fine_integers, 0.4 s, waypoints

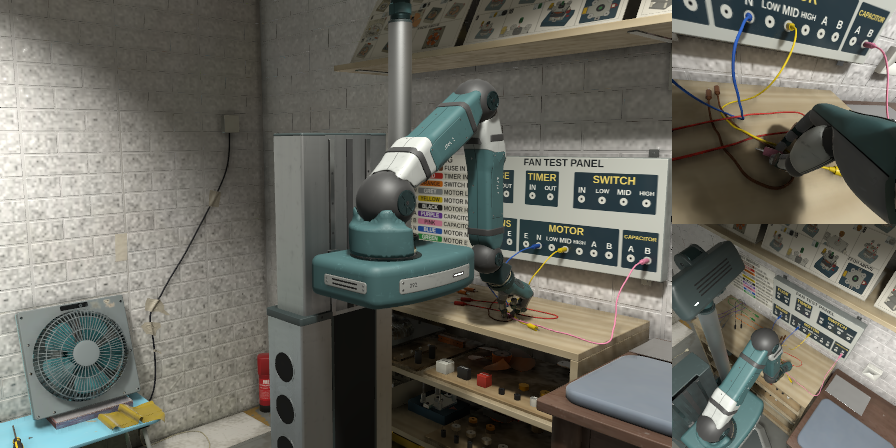R 32 492 14, -41 28 -87, 55 83 0, 0, tips 16 36 124, 16 57 125, 7 44 64. Base. Camera 855 -847 457, -74 66 -14, 67 74 -1
3242,49223,1446,-7642,-25321,-2065,0,1583,3631,12407,1647,5748,12484,669,4413,6442,0,0,0

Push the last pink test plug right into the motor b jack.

2728,50301,1240,-8682,-22706,-3403,30,1648,4500,12133,1742,4886,12179,669,4513,6242,0,0,-1
